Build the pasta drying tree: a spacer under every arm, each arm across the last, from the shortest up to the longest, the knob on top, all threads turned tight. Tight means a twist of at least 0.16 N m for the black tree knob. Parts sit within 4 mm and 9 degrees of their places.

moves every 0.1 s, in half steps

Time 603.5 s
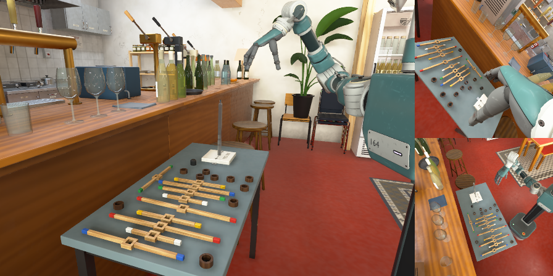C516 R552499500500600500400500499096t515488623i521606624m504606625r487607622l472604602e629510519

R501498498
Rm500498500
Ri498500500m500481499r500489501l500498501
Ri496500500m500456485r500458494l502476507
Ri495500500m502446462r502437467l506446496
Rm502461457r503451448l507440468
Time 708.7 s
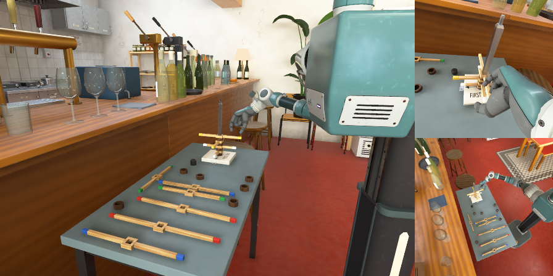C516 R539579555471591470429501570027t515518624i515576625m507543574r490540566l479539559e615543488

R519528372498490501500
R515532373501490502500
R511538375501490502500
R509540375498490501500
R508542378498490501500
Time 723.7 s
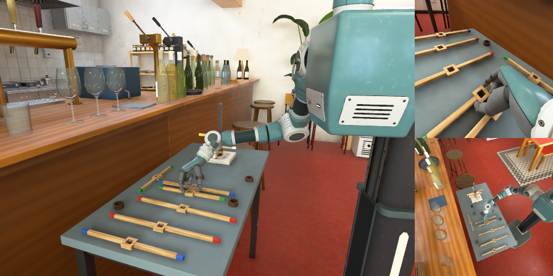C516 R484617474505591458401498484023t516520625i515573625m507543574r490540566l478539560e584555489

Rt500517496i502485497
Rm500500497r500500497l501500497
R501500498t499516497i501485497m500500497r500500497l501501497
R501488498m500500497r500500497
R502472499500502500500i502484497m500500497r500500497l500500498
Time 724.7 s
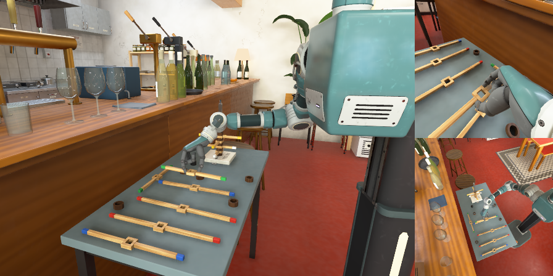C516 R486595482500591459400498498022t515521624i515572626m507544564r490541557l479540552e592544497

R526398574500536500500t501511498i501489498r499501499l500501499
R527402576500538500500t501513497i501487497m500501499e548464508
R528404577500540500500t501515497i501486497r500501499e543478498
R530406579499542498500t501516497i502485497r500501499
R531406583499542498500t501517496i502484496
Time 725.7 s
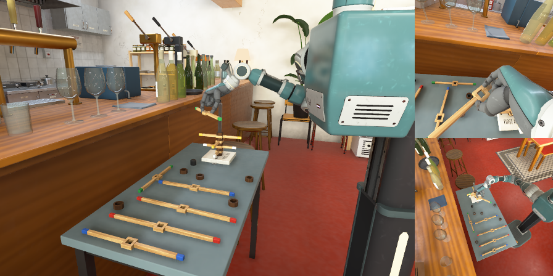C516 R502545527471591471428499569021t515522624i515572625m507545563r490543556l478541551e607532499

R545430595500550500500
R550442600500552500500e498484509
R553454604499552498500e499480511
R558470606499552498500e496484509
R561484608499548498500e496490507
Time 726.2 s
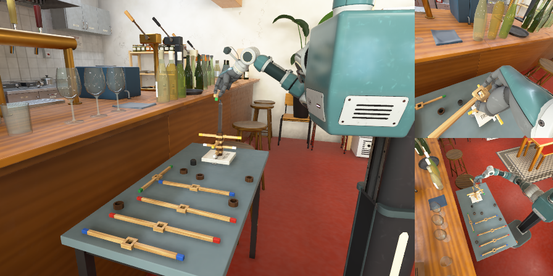C516 R515531554460591487467499594021t515522624i515572625m507545563r490543556l478541551e607528502

R554500599502536499500e497494505
R544512585502524499500
R531516560501514498500
R518512536
R508506514t501514497i502486497
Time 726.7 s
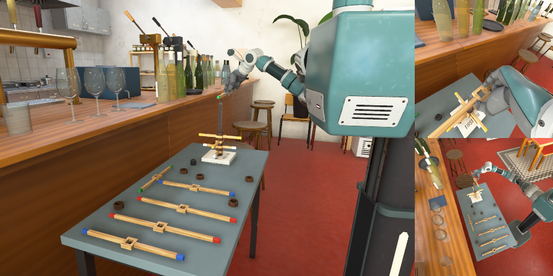C516 R526533573459591495486499599021t515522624i515572625m507545563r490543556l478541551e606527503

Rt501509499i501491499
R501500498t501507499i501492499
Rm500499501r500500501l500500501
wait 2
R499500496
hold
R499498496
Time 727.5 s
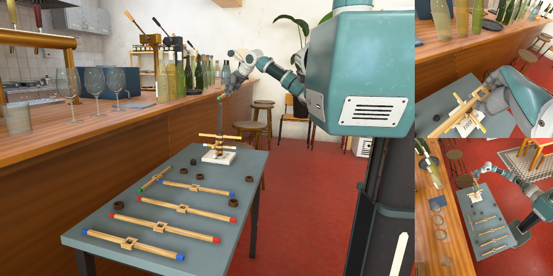C516 R526534574460591496486499599022t515522625i515572626m507544564r490542557l478542552e606527503

hold
hold
R488502495499502502500
R475504492
R469510492
R471518491498502501500
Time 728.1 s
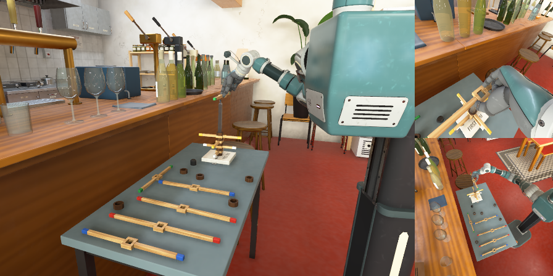C516 R521535573459591495487499599022t515522625i515572626m507544564r490542557l478542552e604526504

R481530493
R493540496501500502500
R501542498e510510491
R503542497
R501556498
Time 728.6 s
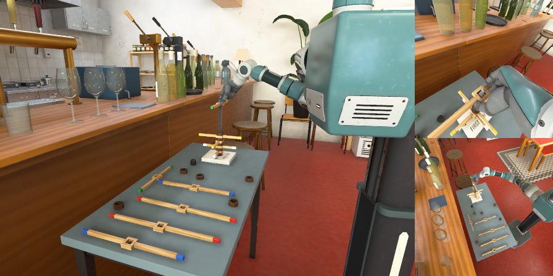C516 R519546573458591495487499599022t515522625i515572626m507544564r490542557l478542552e606528502

R499574498
R499586498
R501592498e504524484
R501592498e502522485
R501588498e497522488
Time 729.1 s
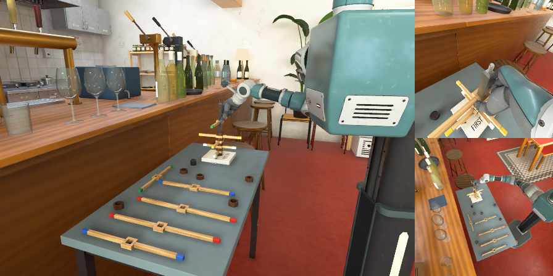C516 R519570573458591495487499599022t515521625i515572626m507544564r490542557l478542552e607535498

R499568498
R499546498t500506499i500494499
R501528498t500502500i500498500
R501518498t500499500i500501500
R501508498t500499500i500501500
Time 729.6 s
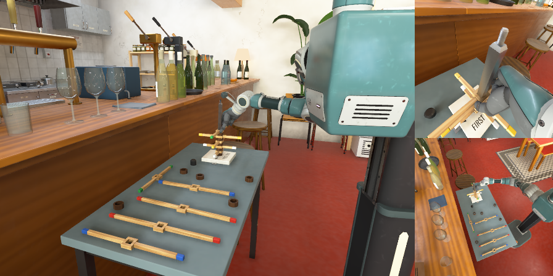C516 R519581573458591495487499599024t515520625i515573626m507544564r490542557l478542552e606539496

R499502498t500498500i500502500
Rt500498500i500502500
Rt500495500i500505500m500500502r500499501l500499501
Rm500499505r500498503l501498503
Rt500498500i500502500m500499507r500497504l500499502
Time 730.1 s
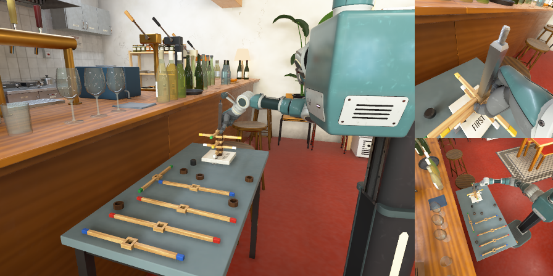C516 R519581573458591495487499599031t515515625i514579626m507544567r490541559l478540554e606539496

R501496498m500500506r500499506l501498503
Rm499500505l501498503
Rr500501503
Rm500500502r500500502l501500502
hold
Rr500500501
R501492498l500500501
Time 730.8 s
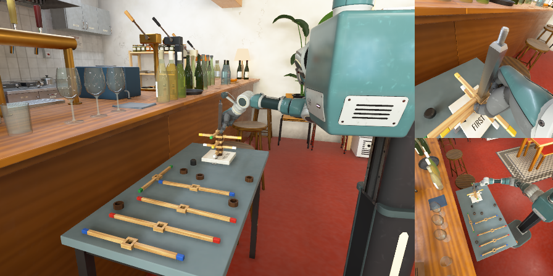C516 R519581573459591495487499599031t515515625i515578626m506543574r490540566l479538558e606539496

R503480497
R512470499
R527464501l500501501
R542468501t501503499i501496499
R553478496500502500500t501508499i501492499m500500499r500500499l500501499
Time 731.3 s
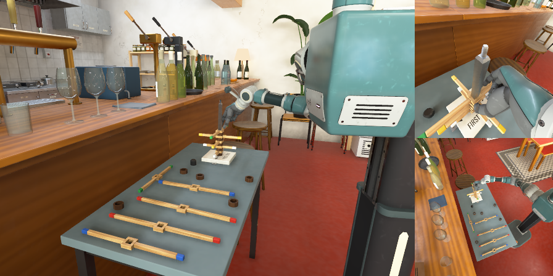C516 R524574573458591495487499599029t515516624i515577625m506544574r490540566l479539559e610538495

R547490483500506500500t500502500i500497500m499500500r500500501l500500501
R529500463500508500500t500499500i500502500m500500501l500500501e530510475
R506510438500512500500m500500501r500500501
R486520413499516498500i500502500
R471530394499520498500
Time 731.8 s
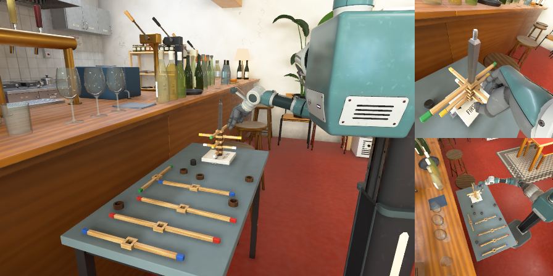C516 R530575561459591500497499600027t515518624i515576625m506543574r490540567l479539560e617543486

R462536386500520500500
R458542385500518500500e484550457
R455544388500514500500e477546463
R448546394500512500500e466548466
R442548402499510498500e454550467
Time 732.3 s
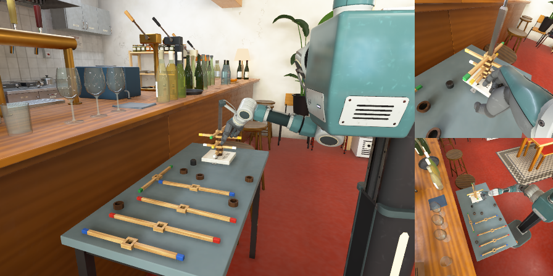C516 R518586532459591507513498599027t515518624i515576625m506543574r490540567l479539560e612557475

R430546420499506498500e442544477
R420544443e431538490
R407544472500498500500e419530501
R396544498500494500500e406522511
R398544514500494500500e407512515
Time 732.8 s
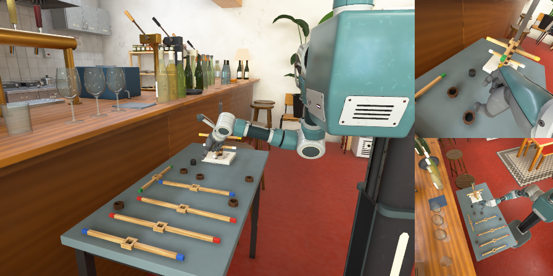C516 R495598520460591508514497599027t515518624i515576625m506543574r490540567l479539560e592567472

R412544520500494500500
R436540518
R463532508
R486520502
hold
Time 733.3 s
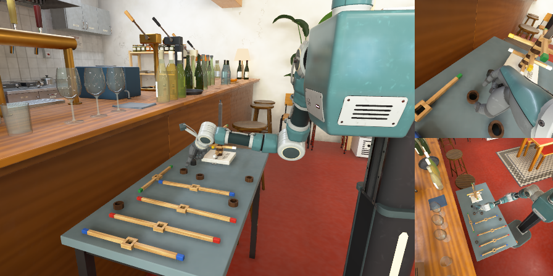C516 R480607524460592507511497599027t515518624i515576625m506543574r490540567l479539560e577568473

R502500499500498500500
R502498499
R502498499500500500500
hold
R501500498
R494506500
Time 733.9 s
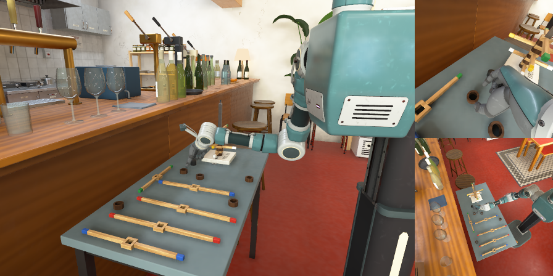C516 R480608524460592506510498599027t515518624i515576625m506543574r490540567l479539560e577568473

R485516500
R479528500
R477538500t500502500i500498500
R487536499t500505500i500496500
R496526499i500496500
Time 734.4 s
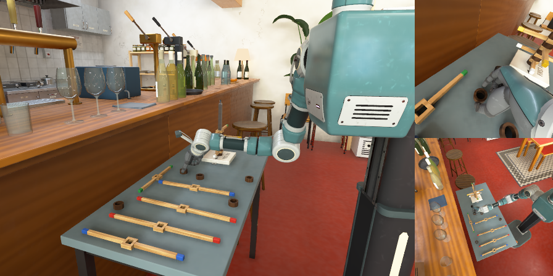C516 R475616524461592506510498599024t515520624i515574625m506543574r490540567l479539560e572569471

R501514498t500504500i500496500
Rt500503500i500496500
Rt500503500i500496500
Rt500499500i499500500
Rt500505499i501495499m500500499r500500499l500500499
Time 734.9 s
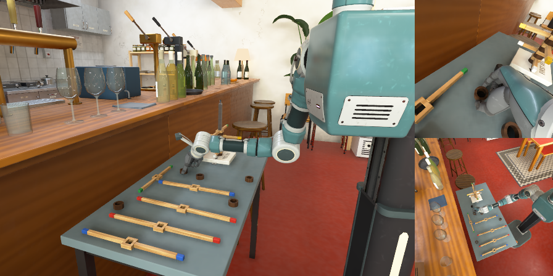C516 R475617524460592506510498599019t516523624i515571625m506543574r490540567l479539560e572570471

Rt500511498i501489498m500500497r500500497l501500497
R501496498t500515496i502485496
R502486499t500515497m500500497r500500497l501500497e503494510
R502470499t500511498i501490498m500500497r500500497e504492513
R503442503500502500500t500506499i500494499m500500497r500500497l500500498e502490516
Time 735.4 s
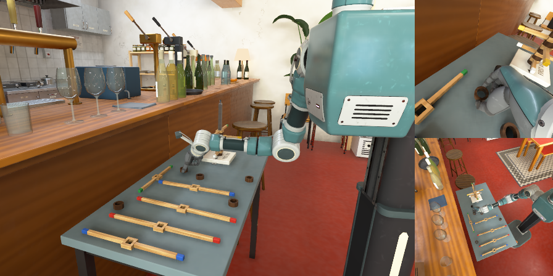C516 R475615524460592506510498599017t515524624i516569625m506544570r490540562l479539556e572569472

R507418509500504500500m500500497r500500497l500500498e501488520
R515398523500510500500m500500497r500500497l500500498e497484528
R523390537500516500500t501508499i501493499m500500497l500501498e492482531
R528388548500522500500t501509498i501491498m500500497r500501498e486478533
R531392554500524500500t501511498i502489498l500501498e480474534
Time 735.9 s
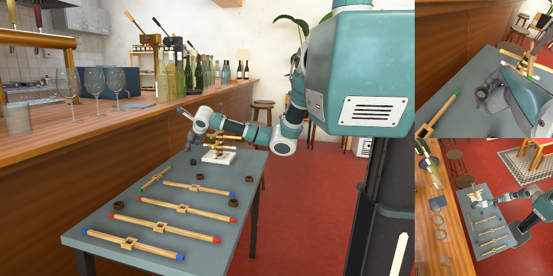C516 R478592531461591510519498598017t515524624i515570625m506544566r490540559l479540553e571565479

R536394556500526500500t501512497i502488497m500501498r500501498e477472535
R537394558500528500500t501510498i502489498l500501499e471468539
R539394558502530499500t501509498i501491498m500501499r499501499l500501499e467464540
R541396557502532499500t500507499i500493499e466458541
R545396556500534500500t500506499i500494499r499502500e466454541
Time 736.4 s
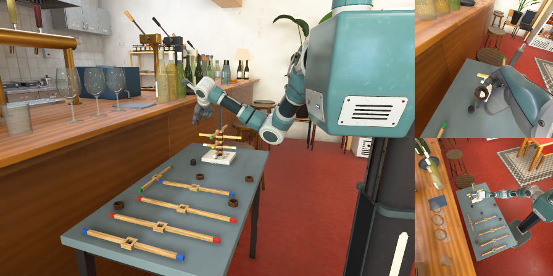C516 R488564547464591519544498590018t516524624i515570625m506545563r490541557l478541551e564556489

R547400551500536500500m500500501r500501500l500500501e466452541
R546420537500534500500e474458532
R540442524500530500500t500507498i501492498
R537450521502528499500t500507499i501493499e479476514
R541448522502530499500e433504475
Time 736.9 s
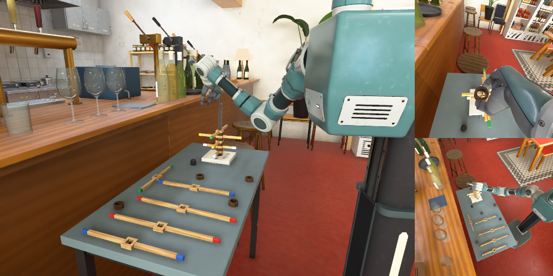C516 R499543558471591529568499573018t515524624i515569625m506545564r490542557l478541552e557546496

R560446521502540499500l501500500e388516442
R573454517500548500500i501492498e387504442
R579472524499544498500t500509498i501491498e426490466
R575490531499530498500t500511497i501489497m500500499e463490485
R556502528501516498500t501513497i502488497r500501499l500500499e478496489
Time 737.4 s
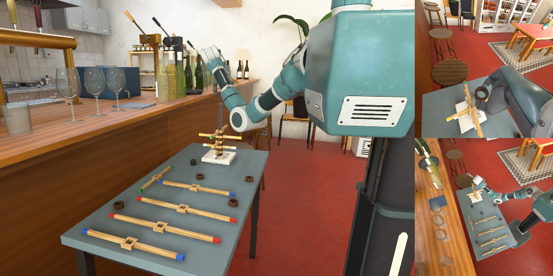C516 R517533565483592536590499544018t515524624i515569625m506545564r490542557l478542552e536547486

R532506518t501514497i502487497e482498488
R514504506502502499500t501516496i502485496
Rt500511498i501490498
Rt500506499i501494499
Rl500500501
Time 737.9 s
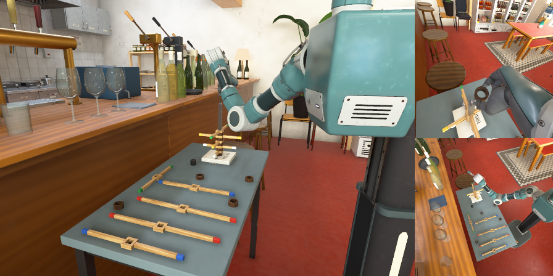C516 R521534568485592537591498541018t515524624i515569625m506545563r490543556l478542551e534547484

R500498500m500500501r500499501
R491500505e487492497
R483506507e477490492
R479516508e471492485
R483524507e471496479
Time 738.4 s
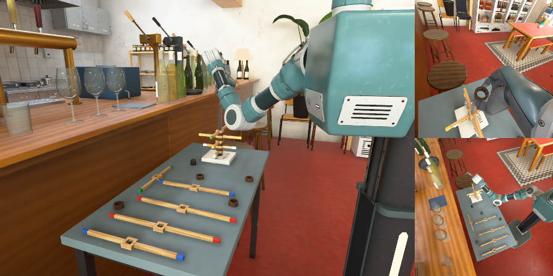C516 R518536570485592537591498541018t515524624i515569625m506545564r490542557l478542552e530545482

R492532502e477502475
R499536498
R503538497
R503540497
R501554498500502500500
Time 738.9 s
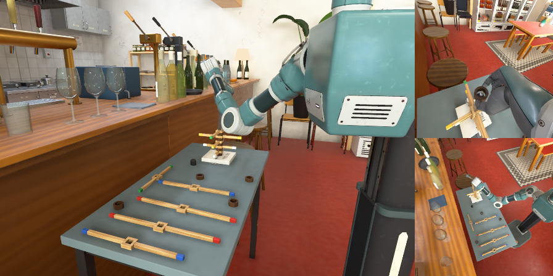C516 R517546570485592537591498542018t515524624i515569625m506545564r490542557l478542552e528549477

R501570498
R502582499
R501586498
R503586497
R501576498
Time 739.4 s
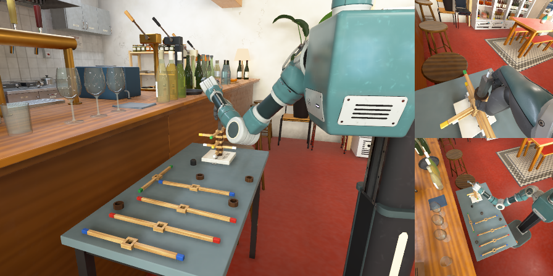C516 R517567570486592537591498541018t515524624i515569625m506545564r490542557l478542552e532557471

R502556499
R501536498t501505499i500496499
R501522498t500502500i500499500
R501516498t500499500i500501500
R504508499t500498500i500501500
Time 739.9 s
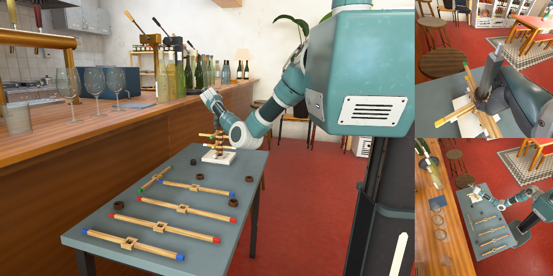C516 R517578570486592537591498541020t514523625i515570625m506545564r490542557l478542552e534559468

Rt500498500i500502500
Rt500498500i500503500
R501496498t500495500i500505500m500499502r500499502l500500501
Rt500496500m500499505r500499504l500500503
Rm500499507l501498505
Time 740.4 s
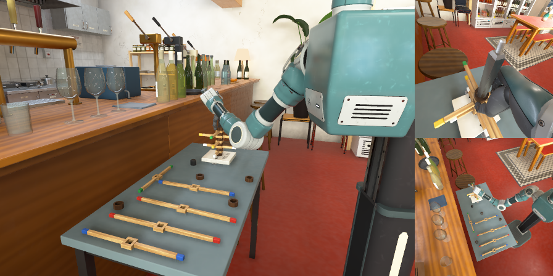C516 R517578570486592537591498541027t514518625i515575625m506544566r490541559l478541553e535559468

Rt501501500i501500500m500500506l501499503
R504494491t501498500i500502500m500500505r500500502l501498504
R509486481r500500502
R514476461r500500502
R517468435500498500500i500501500r500500502l500500501e511526464
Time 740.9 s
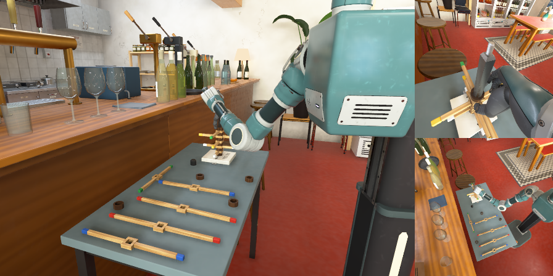C516 R519576566486592537591498541030t515516625i515578625m506544574r490541563l479539559e535561466

R504468418r500500502l500500501
R482474412500496500500
R451480412500494500500r500499501
R426488411500492500500r500499501
R411498410500490500500
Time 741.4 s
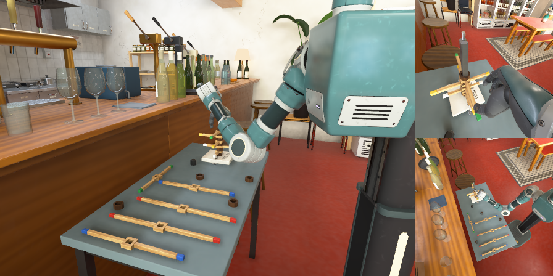C516 R510569544484591537589498545030t515515624i515578625m506544574r490540565l478539559e532566451

R405510412500488500500r500500501
R404520416500488500500e480496450
R403530419498486501500e487498460
R406540422498486501500e500502477
R406548424500486500500e506504492
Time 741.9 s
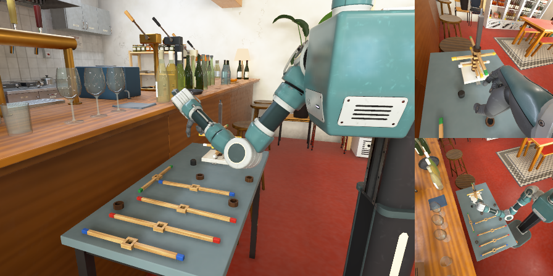C516 R484575522480592535584497555030t515515625i515578625m506544574r490540566l479539559e528566438

R410556429500488500500e501500496
R411564433498488501500e493496498
R412570437499488502500e486492502
R416576442501490502500e477484498
R423578455500492500500
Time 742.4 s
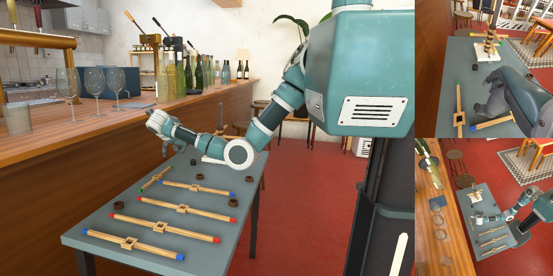C516 R460593506477591534578496563030t515515625i515578625m506544574r490540566l479539559e526564437

R436576470498494501500
R455560486499496502500
R475542499
R490522503
hold
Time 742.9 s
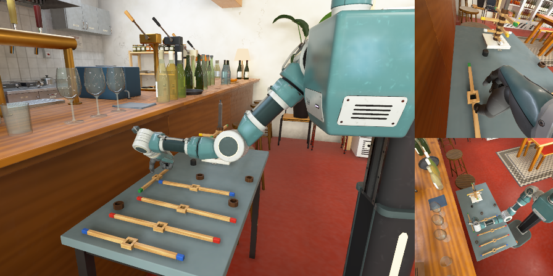C516 R449607502476591533576496565030t515515625i515578625m506544574r490540566l479539559e519558439

hold
R502498499
R497508505500498500500
R492516510
R490528515
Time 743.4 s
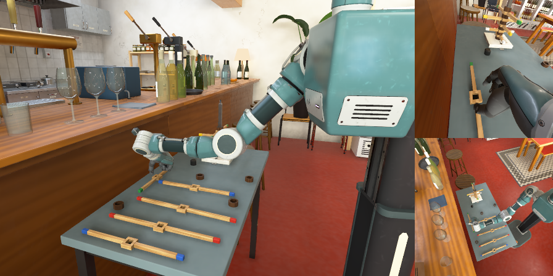C516 R448610504476591533575496566030t515515625i515578625m506544574r490540566l479539559e518557440

R488536516t500503500i500497500
R492534510t500505500i500495500
R499526502t500505500i500495500
R503512497t500505500i500495500
R503502497t500504500i500495500
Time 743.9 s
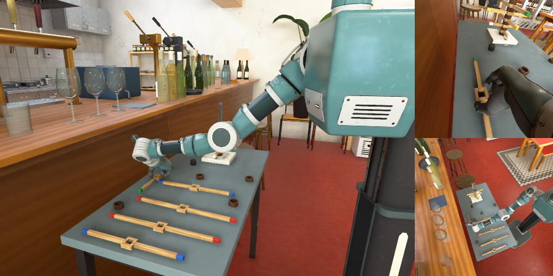C516 R446617506475591533575497566024t516520625i515573626m506544574r490540566l479539559e515553444

Ri500496499
Rt499509498i501491498m500500498r500500498l500501498
Rt500515497i502485497m500500497r500500497l501500497
Rt500516497i502485497m500500497r500500497l501501497
R504498499t500517496i502485496m500500497r500500497l501501497
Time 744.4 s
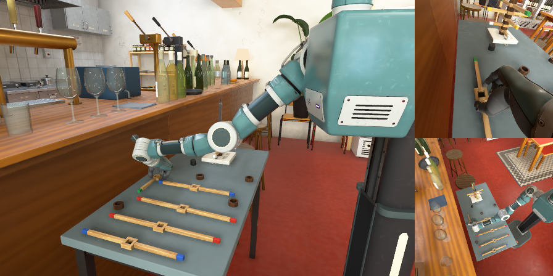C516 R446617506475591533575497566022t516521624i515571625m506544571r490540563l479540556e514553444

R504486499i502485496m500500497r500500497
R504470499499498498500m500500497r500500497l500500498
R511448501500494500500t500511498i501489498m500500497r500500497l500500498
R524436504502488499500t500507499i500493499m500500497l500500498
R548440510502478499500t500508499i500492499m500500497r500501498l500501498e568558492
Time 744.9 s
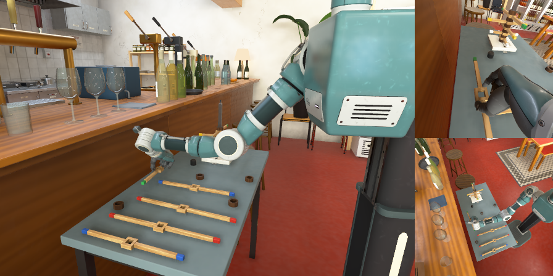C516 R449606507474592531571497571022t515521624i515572625m506544566r490540559l479540553e520558441

R567452517500468500500t500510498i501490498e595568515
R586460526500458500500t501512498i502488498m500501498r499501498l500501499e630568551
R598460531500448500500t501514497i502486497l500501499e655556580
R605456535500440500500t501516497i502484497r500501499e658538570
R605448544500434500500t501517496i502484496e651518560
